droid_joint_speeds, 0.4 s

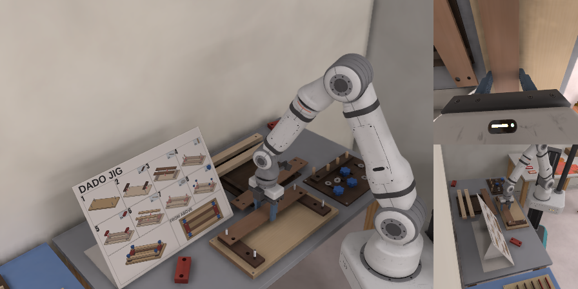R joints 44 22 129 0 29 -77, 350 -277 892, 1 0 -100, -54 84 -1, 56. Torso joints 492. Base. Camera 665 849 1922, -12 -83 -55, -98 17 -4

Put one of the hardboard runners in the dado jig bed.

[0.00, 0.02, -0.02, 0.00, 0.00, 0.00, 0.58, 0.000, 0.000, 0.000, 0.000]
